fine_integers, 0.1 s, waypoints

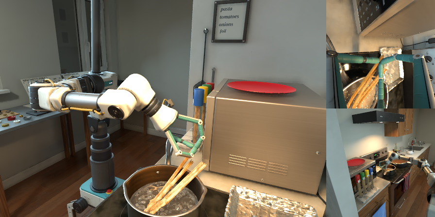R 801 -400 1058, 63 34 -70, 73 -55 40, 3, tips 0 -10 165, 1 5 169, -7 5 169. Base. Camera 949 -994 1384, -41 86 -29, 90 44 2
80056,-39964,105804,24490,14730,12079,265,0,-969,16491,149,470,16932,-693,500,16877,0,0,0

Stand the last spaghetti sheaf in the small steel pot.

80043,-39950,105866,24490,14730,12074,8496,0,-5020,19957,4379,2521,19886,-4322,2524,19887,8,23,-1
